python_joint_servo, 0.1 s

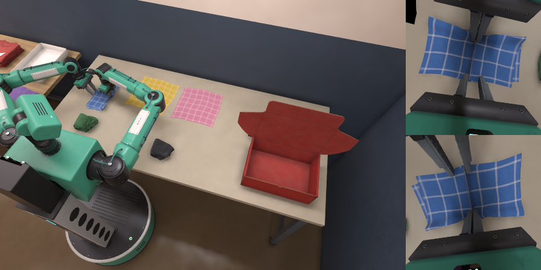R joints 92 5 -90 80 95 -81 -15, 589 124 835, -1 17 -98, 100 0 -1, 2. L joints 94 54 -94 104 106 -75 -42, 578 228 840, -1 -34 -94, -100 -1 1, 24. Torso joints 464. Base. Camera -249 -738 2019, 52 15 -84, 30 -95 1
right.servo_j([1.603, 0.090, -1.567, 1.394, 1.652, -1.414, -0.269])
right.gripper.move(0.002)
left.servo_j([1.648, 0.947, -1.636, 1.807, 1.847, -1.304, -0.738])
left.gripper.move(0.024)
torso.move(0.464)
base.move(0.000, 0.000, 0.000)

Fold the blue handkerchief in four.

right.servo_j([1.603, 0.089, -1.566, 1.392, 1.654, -1.415, -0.270])
right.gripper.move(0.000)
left.servo_j([1.676, 0.947, -1.672, 1.803, 1.868, -1.284, -0.752])
torso.move(0.461)
